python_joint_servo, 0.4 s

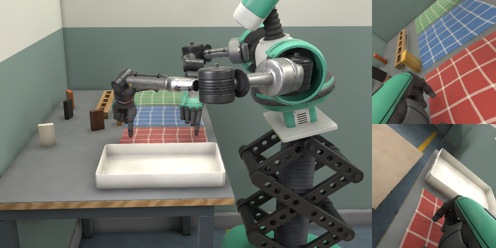R joints 92 36 -84 127 77 -58 8, 354 65 841, 0 0 -100, 11 99 0, 32, tips 15 15 125, 15 79 125, 6 44 74, -10 41 66, -21 39 59. L joints 107 37 -98 81 121 -57 -50, 580 62 840, 0 1 -100, -9 100 1, 31, tips 15 -15 124, 15 -79 126, 6 -44 74, -10 -42 65, -22 -39 60. Torso joints 156. Base. Camera 484 1481 1352, -6 -94 -33, -100 7 0
right.servo_j([1.603, 0.622, -1.466, 2.210, 1.340, -1.019, 0.135])
right.gripper.move(0.032)
right.move_thumb(0.015, 0.015, 0.125)
right.move_index(0.015, 0.079, 0.125)
right.move_middle(0.006, 0.044, 0.074)
right.move_ring(-0.010, 0.041, 0.066)
right.move_little(-0.021, 0.039, 0.059)
left.servo_j([1.861, 0.638, -1.718, 1.415, 2.104, -1.003, -0.871])
left.gripper.move(0.031)
left.move_thumb(0.015, -0.015, 0.124)
left.move_index(0.015, -0.079, 0.126)
left.move_middle(0.006, -0.044, 0.074)
left.move_ring(-0.010, -0.042, 0.065)
left.move_little(-0.022, -0.039, 0.060)
torso.move(0.156)
base.move(0.000, 0.000, 0.000)

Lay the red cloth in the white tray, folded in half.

right.servo_j([1.590, 0.624, -1.481, 2.209, 1.325, -1.018, 0.132])
right.gripper.move(0.030)
right.move_index(0.015, 0.078, 0.125)
left.servo_j([1.844, 0.637, -1.721, 1.419, 2.094, -0.987, -0.872])
left.gripper.move(0.030)
left.move_middle(0.006, -0.043, 0.073)
left.move_ring(-0.010, -0.040, 0.066)
left.move_little(-0.021, -0.039, 0.060)
